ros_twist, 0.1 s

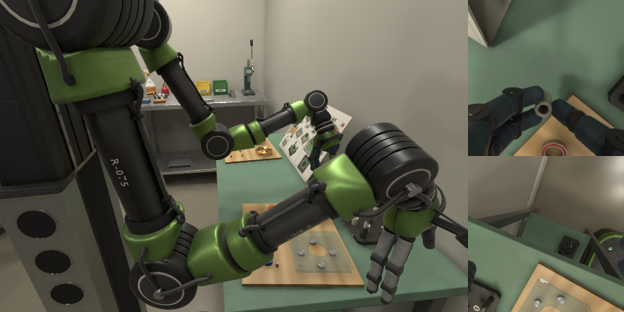R 515 -281 171, 17 -3 -98, -91 -38 -15, 126, tips 0 -75 146, 12 74 147, -12 74 147. L 598 168 105, -1 4 -100, 39 -92 -4, 6, tips 0 13 145, 12 -10 147, -12 -10 146. Base. Camera 191 -540 515, 13 90 -41, 99 -16 -3

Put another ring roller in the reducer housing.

right_twist: {linear: {x: 0.000, y: 0.000, z: 0.000}, angular: {x: 0.00, y: 0.00, z: 0.00}}
right_gripper: {position: 0.126}
right_thumb: {thumb_x: 0.000, thumb_y: 0.000, thumb_z: 0.000}
right_index: {index_x: 0.000, index_y: 0.000, index_z: 0.000}
right_middle: {middle_x: 0.000, middle_y: 0.000, middle_z: 0.000}
left_twist: {linear: {x: 0.085, y: -0.277, z: 0.004}, angular: {x: -0.01, y: 0.03, z: -0.35}}
left_gripper: {position: 0.000}
left_thumb: {thumb_x: 0.000, thumb_y: 0.000, thumb_z: 0.000}
left_index: {index_x: 0.000, index_y: 0.000, index_z: 0.000}
left_middle: {middle_x: 0.000, middle_y: 0.000, middle_z: 0.000}
cmd_vel: {linear: {x: 0.000, y: 0.000}, angular: {z: 0.00}}
